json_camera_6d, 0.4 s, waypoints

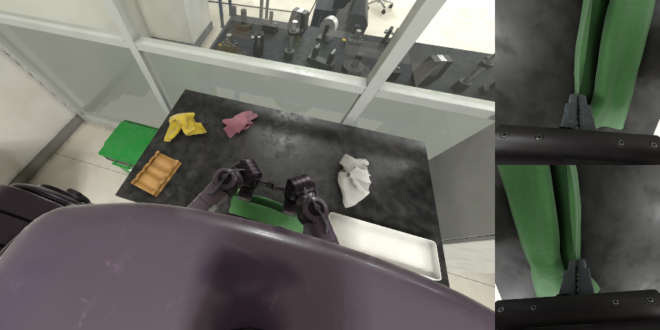R 157 158 732, 2 44 90, 29 -86 42, 2. L 6 115 754, 1 44 90, -29 86 -42, 2. Base. Head 15 62. Camera 1558, 0 -47 -88
{"right": {"position": [0.157, 0.158, 0.732], "rotation": [-0.958, -0.251, 0.140, 0.287, -0.863, 0.416], "gripper": 0.002}, "left": {"position": [0.006, 0.115, 0.754], "rotation": [0.958, 0.253, -0.136, -0.287, 0.862, -0.418], "gripper": 0.002}, "base": [0.000, 0.000, 0.000], "head": [0.261, 1.082]}

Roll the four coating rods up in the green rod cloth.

{"right": {"position": [0.154, 0.166, 0.718], "rotation": [-0.958, -0.251, 0.139, 0.285, -0.890, 0.357], "gripper": 0.000}, "left": {"position": [0.002, 0.125, 0.739], "rotation": [0.958, 0.255, -0.133, -0.287, 0.889, -0.357], "gripper": 0.000}, "base": [-0.001, 0.000, 0.000], "head": [0.261, 1.082]}
